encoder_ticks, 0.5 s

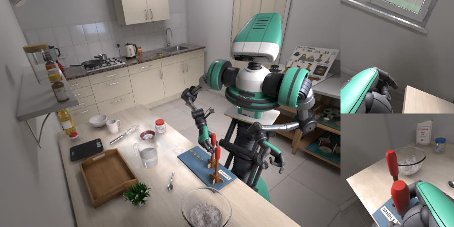R joints 1 51 -27 136 51 -49 49, 329 -40 151, -22 64 -74, 97 25 -7, 28, tips 15 26 124, 23 69 125, 6 69 125, -10 40 66, -22 40 59. L joints -30 14 -33 138 -72 -96 147, 296 240 141, 79 22 -57, 27 -96 -1, 38, tips 15 -10 124, 15 -83 125, 6 -43 74, -10 -40 66, -21 -39 60. Torso joints 293. Base. Camera 1071 366 855, -62 -62 -49, -67 74 -8
2064,2631,1738,3591,2630,1489,2610,28,15,26,124,23,69,125,6,69,125,-10,40,66,-22,40,59,1707,2209,1670,3615,1228,950,3723,38,15,-10,124,15,-83,125,6,-43,74,-10,-40,66,-21,-39,60,293,0,0,2048

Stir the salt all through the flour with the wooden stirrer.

2074,2598,1713,3596,2586,1468,2630,7,17,47,118,22,56,123,6,57,122,-9,40,64,-21,40,57,1707,2209,1670,3615,1229,950,3724,38,15,-10,124,15,-83,125,6,-43,74,-10,-40,66,-21,-39,59,293,0,0,2048
